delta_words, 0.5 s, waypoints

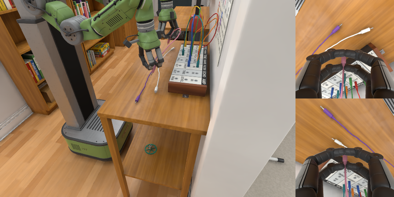R 3 322 616, 11 99 4, -44 1 90, 0, tips 19 -5 131, 18 4 131, -18 9 131, -18 -8 131. L 101 323 954, 7 99 -8, 86 -2 51, 0, tips 18 5 131, 18 -4 132, -18 -11 131, -18 6 131. Base. Camera 1183, -3 61 79, 100 4 0

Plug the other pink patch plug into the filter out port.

R right 23 up 6 away 24 tipaway 2 cw 14 tipright 8t500519484i500471474m500473477r500528477 L right 11 up 8 near 10 tipnear 11 ccw 14 tipright 8t500481483i500530472m500528478r500473477 B500500500
